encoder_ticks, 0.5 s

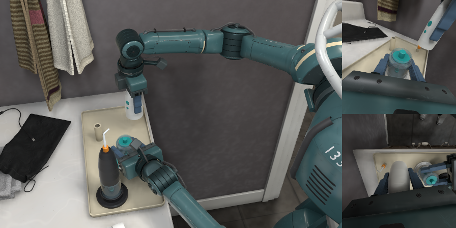R joints 63 49 -53 79 70 -102 -4, 527 -362 122, -1 0 -100, -43 90 0, 49. L joints 36 -14 -51 57 -149 19 -13, 548 -252 57, 56 -77 -30, -81 -58 -1, 51. Torso joints 409. Base. Camera 402 564 1012, 1 -70 -71, -100 -3 1
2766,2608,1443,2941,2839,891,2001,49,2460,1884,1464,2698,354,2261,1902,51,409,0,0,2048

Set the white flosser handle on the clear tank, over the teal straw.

2840,2590,1416,2946,2868,842,1566,46,2461,1884,1463,2695,357,2259,1902,45,409,0,0,2048
